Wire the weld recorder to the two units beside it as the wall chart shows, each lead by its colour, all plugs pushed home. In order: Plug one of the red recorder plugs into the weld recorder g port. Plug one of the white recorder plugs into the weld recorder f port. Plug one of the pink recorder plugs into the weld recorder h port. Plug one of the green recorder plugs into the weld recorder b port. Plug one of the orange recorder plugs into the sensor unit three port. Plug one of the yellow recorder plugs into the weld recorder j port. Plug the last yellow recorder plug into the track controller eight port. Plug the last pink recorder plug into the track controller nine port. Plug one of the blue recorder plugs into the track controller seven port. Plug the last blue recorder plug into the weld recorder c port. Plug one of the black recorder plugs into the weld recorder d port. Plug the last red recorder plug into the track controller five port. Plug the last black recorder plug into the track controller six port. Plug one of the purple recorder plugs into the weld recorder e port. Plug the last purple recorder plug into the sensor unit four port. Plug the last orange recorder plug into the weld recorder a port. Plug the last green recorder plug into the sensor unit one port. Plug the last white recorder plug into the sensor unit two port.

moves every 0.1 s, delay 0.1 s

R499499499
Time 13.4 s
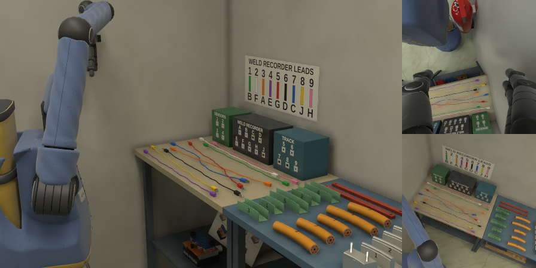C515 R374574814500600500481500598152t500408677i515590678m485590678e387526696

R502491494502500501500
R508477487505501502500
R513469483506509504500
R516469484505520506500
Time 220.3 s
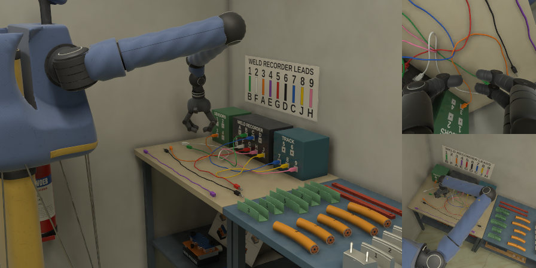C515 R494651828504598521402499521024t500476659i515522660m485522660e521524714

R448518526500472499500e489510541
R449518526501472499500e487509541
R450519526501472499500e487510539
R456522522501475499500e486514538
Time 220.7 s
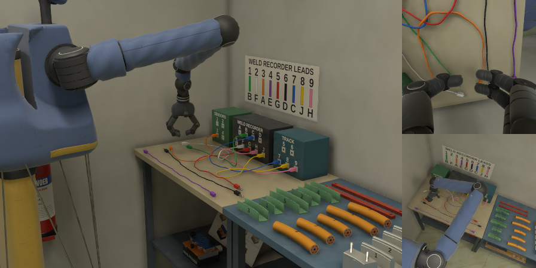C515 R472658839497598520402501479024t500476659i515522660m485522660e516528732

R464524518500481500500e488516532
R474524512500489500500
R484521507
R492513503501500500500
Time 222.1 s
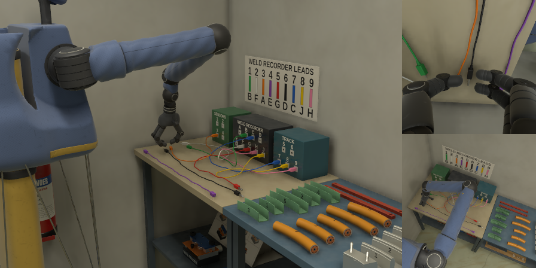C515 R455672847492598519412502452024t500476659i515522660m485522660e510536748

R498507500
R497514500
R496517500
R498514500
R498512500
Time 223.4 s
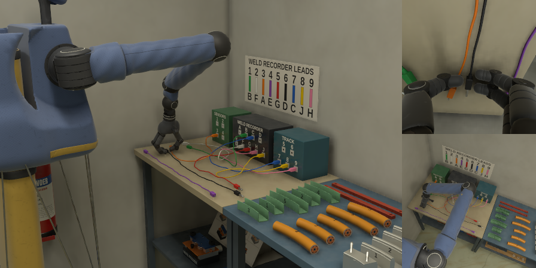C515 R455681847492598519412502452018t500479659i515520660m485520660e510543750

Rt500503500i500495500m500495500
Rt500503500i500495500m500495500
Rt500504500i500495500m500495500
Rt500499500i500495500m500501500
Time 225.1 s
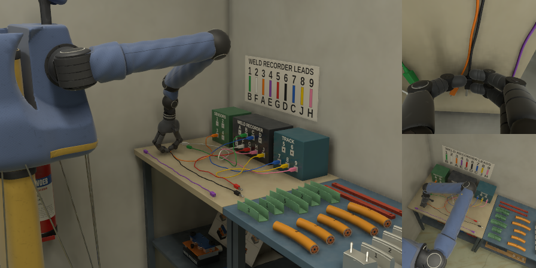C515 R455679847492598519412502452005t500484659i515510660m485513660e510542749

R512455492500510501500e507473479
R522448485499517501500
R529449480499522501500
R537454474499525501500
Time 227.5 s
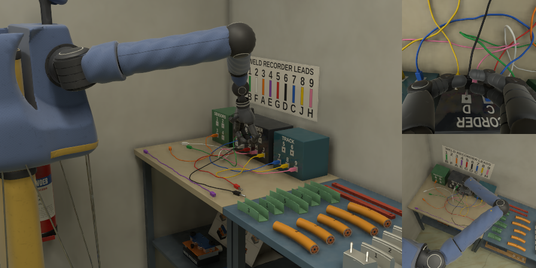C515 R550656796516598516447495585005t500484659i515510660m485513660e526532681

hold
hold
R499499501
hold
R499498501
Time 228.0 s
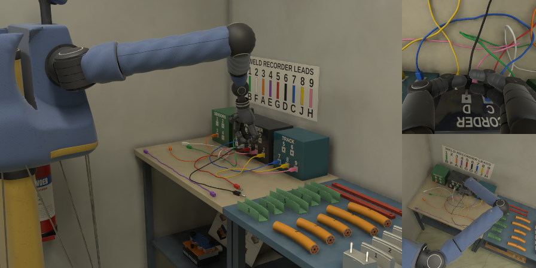C515 R550656796516597516447495585005t500484659i515510660m485513660e526532681

R498498501
hold
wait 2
R503499503
R506500505
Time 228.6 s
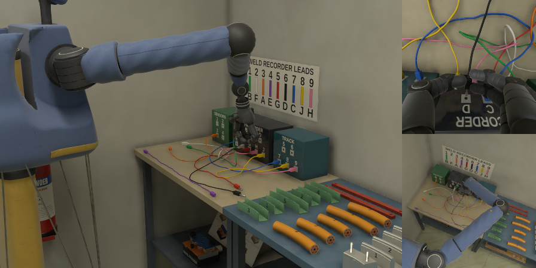C515 R550656796516597516447495585005t500484659i515510660m485513660e526532682

R508500506
R507499505
R504498503
hold
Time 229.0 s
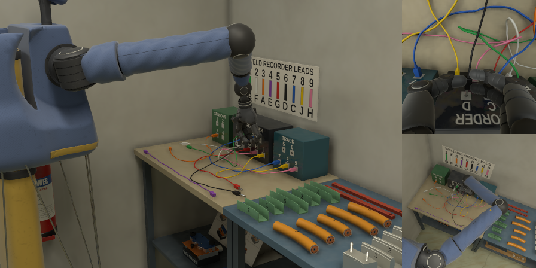C515 R553656798516597516447495585005t500484659i515510660m485513660e526533684

hold
R504499503
R508499505
R511499507
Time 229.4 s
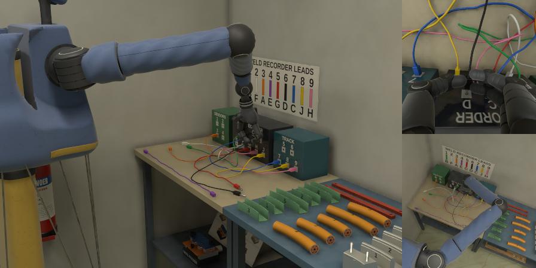C515 R555657799516597516447495584005t500484659i515510660m485513660e526533684

R512500508
R513499508
R514500509
R510500507
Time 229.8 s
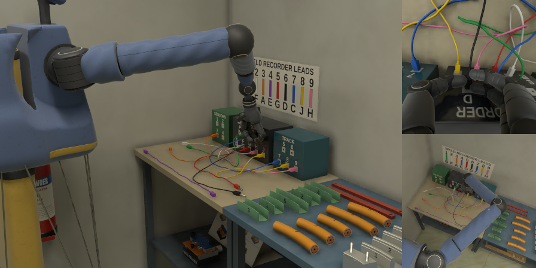C515 R558656801516597516447495584005t500484659i515510660m485513660e526534687

hold
R505500503
R503500502
hold
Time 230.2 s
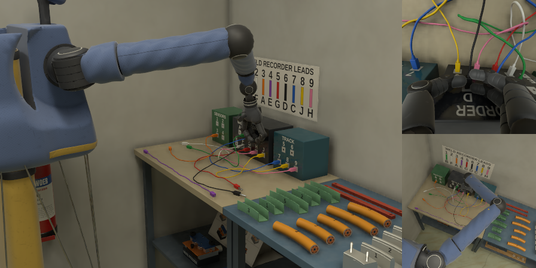C515 R559656801516597516447495585005t500484659i515510660m485513660e526534688

hold
R506500505
R509500506
R510500506e500501508
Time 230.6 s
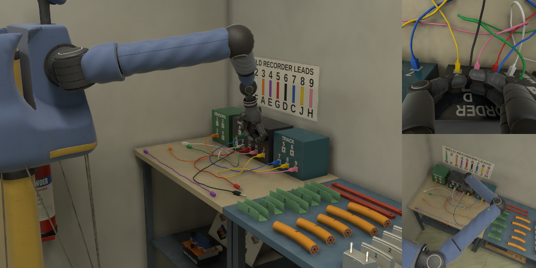C515 R559656801516597516447495585005t500484659i515510660m485513660e526534688

R507500505
R504500503
R502500501
R501500501
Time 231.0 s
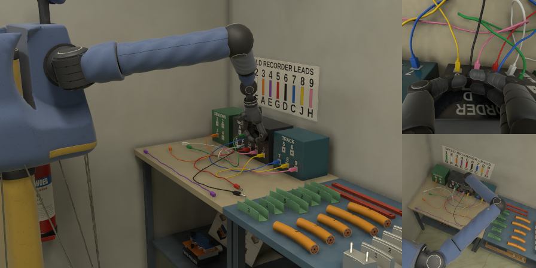C515 R559656801516597516447495585006t500484659i515510660m485513660e526534688

hold
hold
R499500501t500516490i500489492m500486493
R498500500t500507495i500498496m500495497
Rt500496500i500508499m500505500
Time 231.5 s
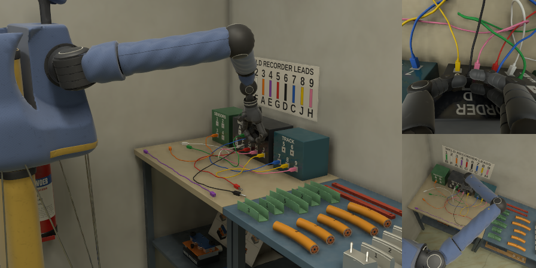C515 R559656801516597516447495585006t500484659i515510660m485513660e526534688

R497500500t500492501i500512500m500509500
Rt500491501i500512501m500510501
R496497499i500507501
R490493495t500499500i500502501m500502501
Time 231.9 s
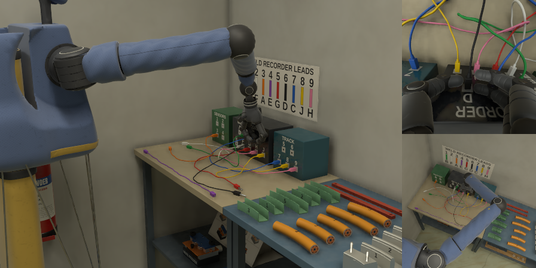C515 R559657801516597516447495585023t500476659i515522660m485522660e526534687

R482489491
R473483486t500501500i500499500m500499500e499491485
R468480482e498488481
R469482475499506500500e498491477
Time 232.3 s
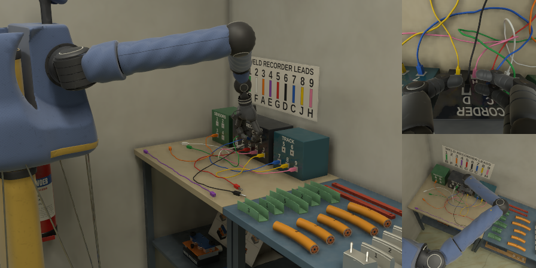C515 R551652796516597516447495585024t500476659i515522661m485523660e526531682

R474486468499513501500e498495475
R482492464499520501500e498497478
R488496463498525500500
R490499462498528501500
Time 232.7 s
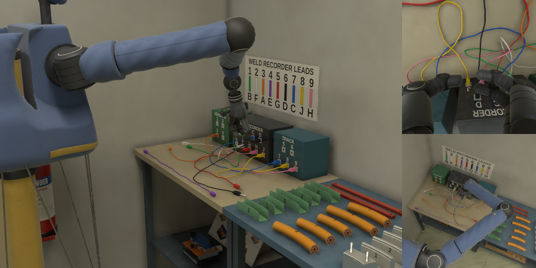C515 R542647783520597512466495594024t500476659i515522660m485522660e525527672

R491500461498529501500
R491502460498529501500e499503485
R491504459497529501500e498499488
R492507461497529501500e497491492
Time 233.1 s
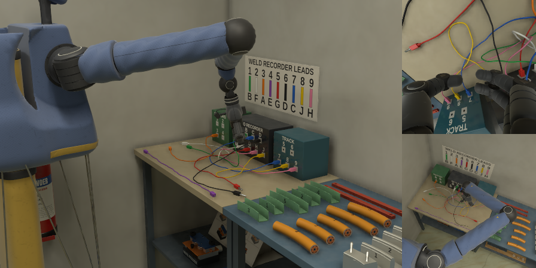C515 R539648766522598502506497600024t500476659i515522660m485522660e524528664

R491510462497529501500e498494493
R492510464498528501500e499501490
R492513464498528501500e500510486
R493516463498529501500e500514485
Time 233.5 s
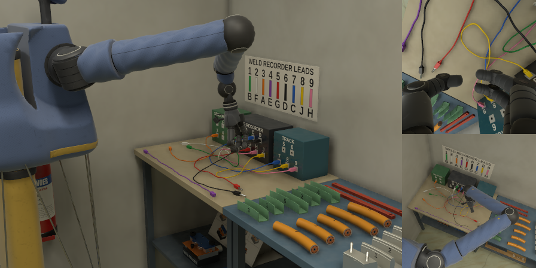C515 R536653750519598492546499589024t500476659i515522660m485522660e523525659

R493517463498529501500e499513484
R493517464498529501500
R493517466499527501500
R493519469499523501500
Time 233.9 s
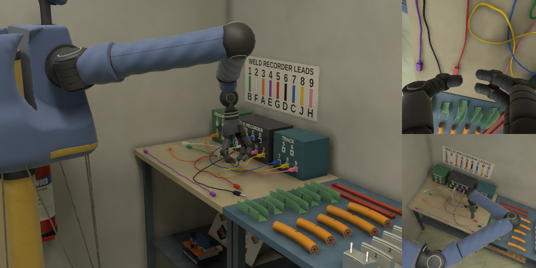C515 R533660734512598483578501563024t500476659i515522660m485522660e523530652

R494522473499518501500
R496521481499510500500
R497520487e500511493
R497511495500500500500
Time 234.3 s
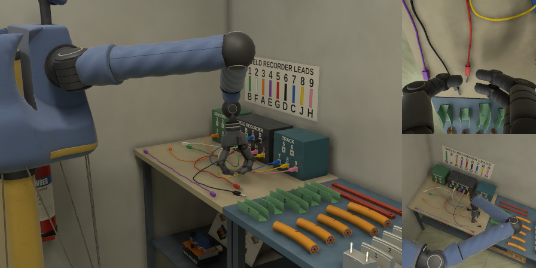C515 R531670724508598480590502544024t500476659i515522660m485522660e522537645

R498503499
hold
hold
hold
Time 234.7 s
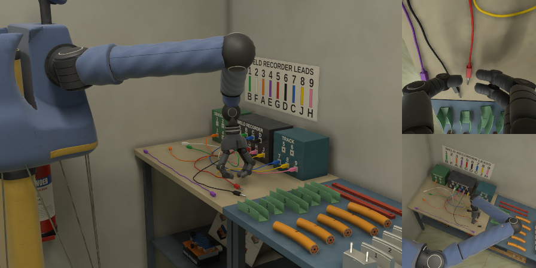C515 R531672723507598480590502544024t500476659i515522660m485522660e522538645

hold
R499498500
R499498499
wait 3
R497506502500497500500
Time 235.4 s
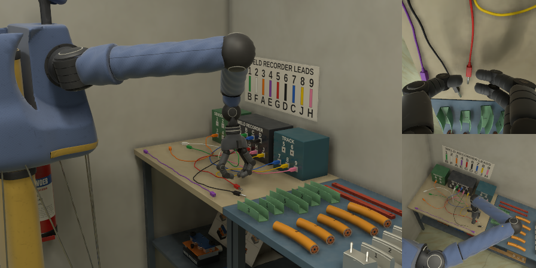C515 R531672723507598481590502545024t500476659i515522660m485522660e522538644

R496513503500495500500
R496516503500495500500
R497514502500497499500
R498512501
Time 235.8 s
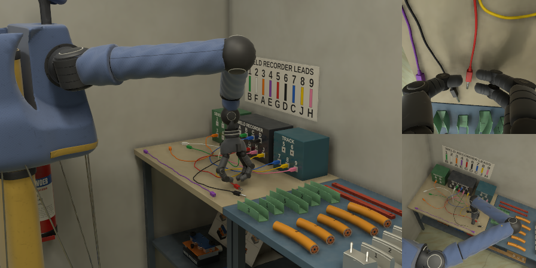C515 R531676724508598481587502549024t500476659i515522660m485522660e523541646

R498510501
R499505501
R499501500
hold
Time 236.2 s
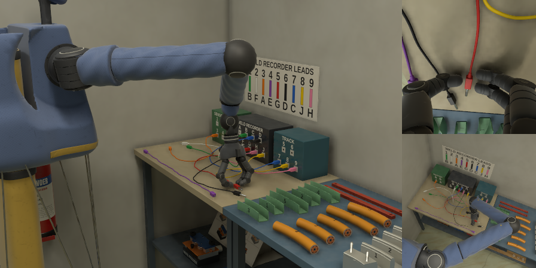C515 R531681724509598481587502550023t500476659i515522660m485522660e523543647

R498499500t500504500i500496500m500496500
Rt500505500m500495500
Ri500496500m500495500
Rt500504500i500496501m500495500
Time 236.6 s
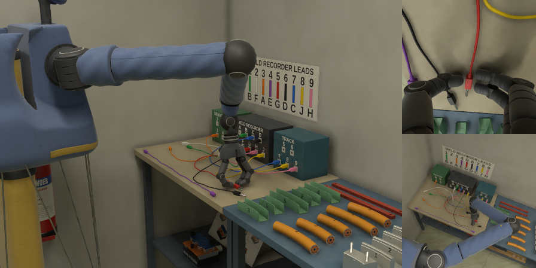C515 R530681724509598481587502550018t500479659i515519660m485520660e523544647

Rt500503500i500496501m500495500
Rt500503500i500496501m500495500
Rt500501500i500495500m500499500
Rt500500499i500499500
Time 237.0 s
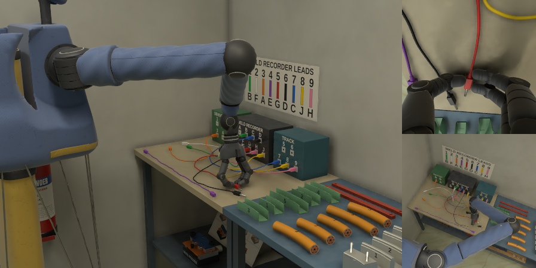C515 R530681724509598481587502550009t500483659i515514660m485515660e523544647

Rt500507496i500495497m500494497
Rt500513492i500490494m500488494
Rt500517490i500487493m500485492
Ri500487493
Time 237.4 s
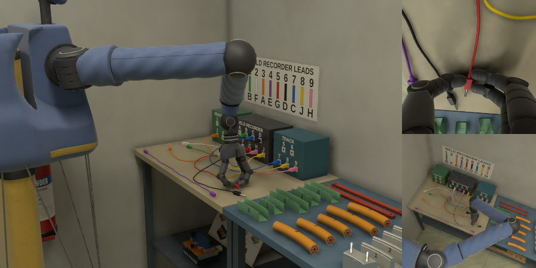C515 R530681724509598481587502550007t500484658i515512659m485514660e523544647

Rt500517490
Rm500485492
hold
hold
R499488501e499493498
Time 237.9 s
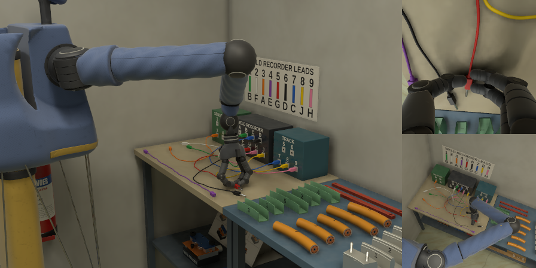C515 R530681724509598481587502550006t500484659i515511659m485514660e523544647

R500477501500499500500e498487496
R502469504500494500500e497485494
R504469506500488500500e497487495
R508472509500481499500e497486496
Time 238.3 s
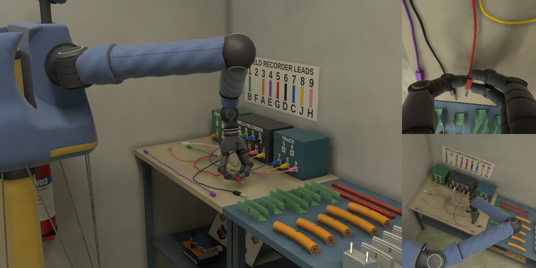C515 R531672725510598482583501555005t500485659i515511659m485514660e522539646

R511475512501476499500e497487497
R512478514501473499500e497490496
R513477514501472499500e496490493
R513479513501473499500e496492492
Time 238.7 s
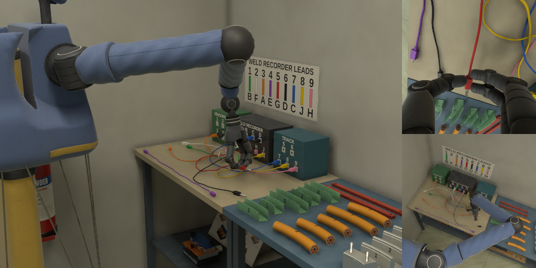C515 R537662730517598487560500580005t500485659i515511659m485514660e521533644

R514480513501473499500e496494490
R514482513501472499500e496496490
R513484514501472499500e496496489
R515485516502472499500e496498490
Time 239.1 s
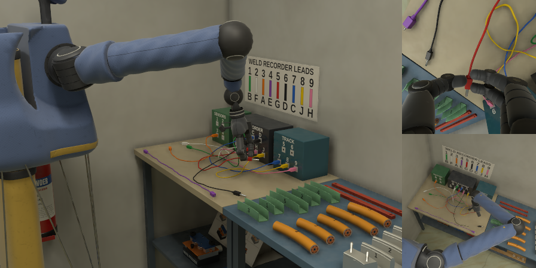C515 R543655735521598496524499597005t500485659i515511659m485514660e520529641

R517486517502472499500e496498490
R519490518502473499500e498501494
R520492519502472499500e499501496
R521496519502472499500e500502498
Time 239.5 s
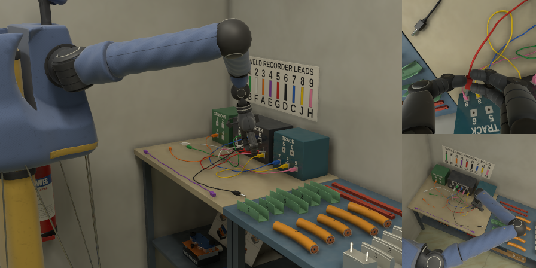C515 R551651743521598506484498599005t500485659i515511659m485514660e518527639

R520499519502473500500
R519501516502477500500
R519503515501482499500
R521505515501490499500
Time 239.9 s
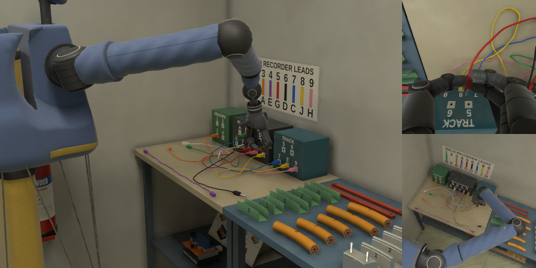C515 R560651750517598514450496587005t500485659i515511659m485514660e519528640

R523508516
R522509515e506505519
R517508512
R509503506
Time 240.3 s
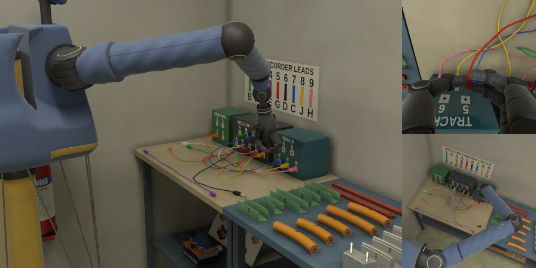C515 R569655757516597516445496584005t500485659i515511659m485514660e521529647

hold
hold
R498498500
hold
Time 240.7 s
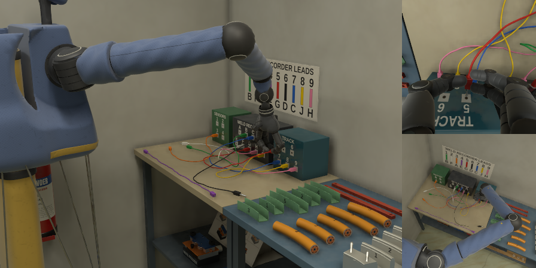C515 R571656757516597516445496584005t500485659i515511659m485514660e522530649

R500499501
R502499503500501500500
R505500506500502500500
R507499507500502500500
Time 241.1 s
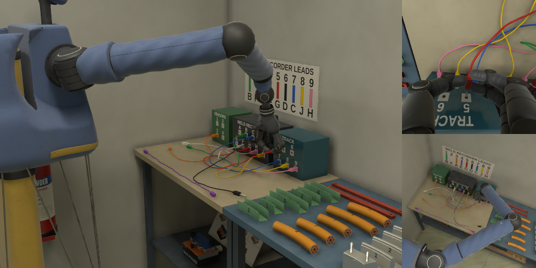C515 R572656758516597516446495584005t500485659i515511659m485514660e522530650

R507498506
hold
R500498501
hold
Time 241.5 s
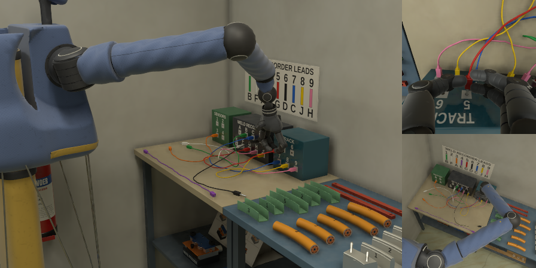C515 R574656760516597515447495585005t500485659i515511659m485514660e523531653

hold
R503498503
R507498505
R510498507
R512498508
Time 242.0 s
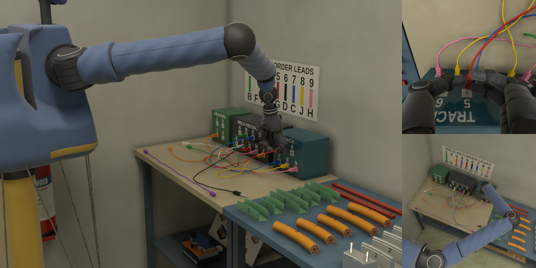C515 R576656761516597515447495585005t500485659i515511659m485514660e523531654

R512499508
R512498508
R508499506
hold
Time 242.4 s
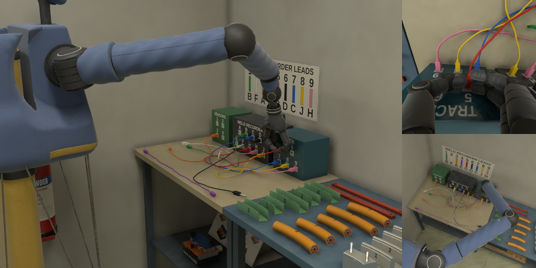C515 R580656763516597515447495585005t500485659i515511659m485514660e524532657

R503498502
R502498502
R501498502
hold
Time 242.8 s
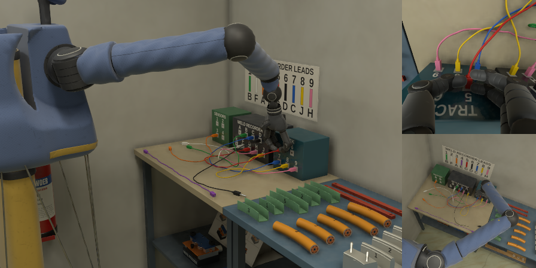C515 R580656763517597516447495585005t500485659i515511659m485514660e524532657

hold
R500498501t500515490i500489494m500486493e500498502
R498498501t500506495i500498497m500495496
R498498500t500496499i500507500m500505499
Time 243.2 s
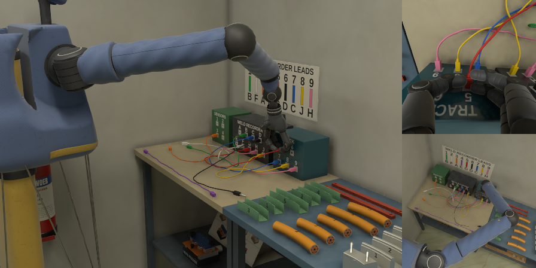C515 R580656763517597516447495585005t500485659i515511659m485514660e524531657

Rt500492500i500511501m500508500
R498498500t500491501i500512502m500509501
R496498499t500494501i500507501
R490494496t500498500i500502500m500502500
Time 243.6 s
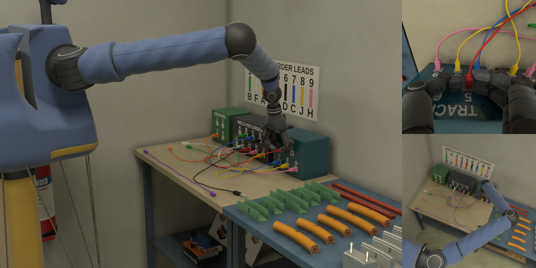C515 R580656763517597516447495585020t500478658i515520660m485520660e524531657

R482489491
R475484487t500501500
R470482484500501500500
R467485479500505500500e492494472
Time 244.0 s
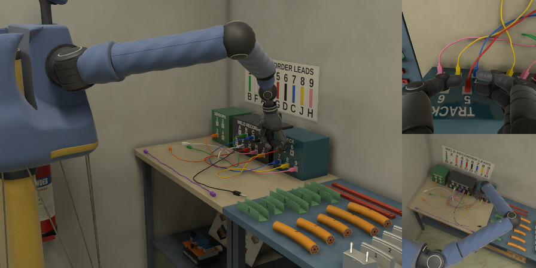C515 R574653759517597516447496585024t500476658i515523660m485522660e522529651

R466491474499510500500e492496473
R471497474499517501500e494500480
R476502476498523501500
R480506476498526501500
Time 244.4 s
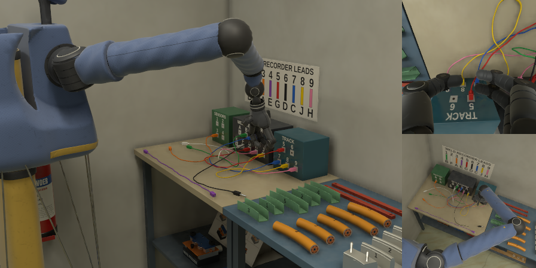C515 R561649750519597513460496591024t500476659i515523660m485522660e519527640

R480508475498527501500
R479509473498527501500e499504494
R478509472498528501500
R479508474498527501500
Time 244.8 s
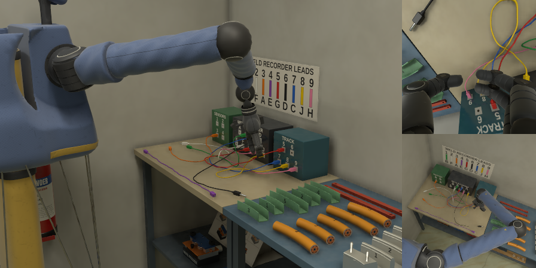C515 R553653738522598504497497600024t500476659i515522660m485522660e518529636

R479509473498527501500
R480509473498527501500
R480509473498527501500e499505495
R479509473498527501500e499504496
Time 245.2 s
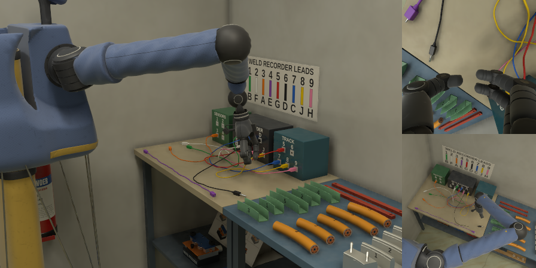C515 R545657727520598494536498593024t500476659i515522660m485522660e517532633

R479509473498527501500
R481509474498527502500
R481510475499527502500
R483513477499522501500
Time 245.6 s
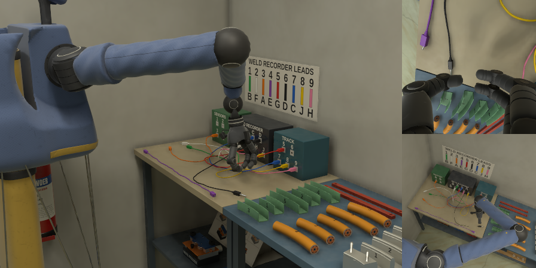C515 R537662715515598485569500572024t500476659i515522660m485522660e517534630

R484516479499516501500e497510489
R488518485499508501500e498509492
R491517490e499510495
R495511495
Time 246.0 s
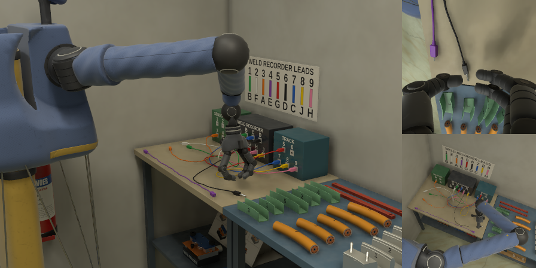C515 R531668707510598482584502554024t500476659i515522660m485522660e515538626

R498503499
hold
hold
R497500500500496499500
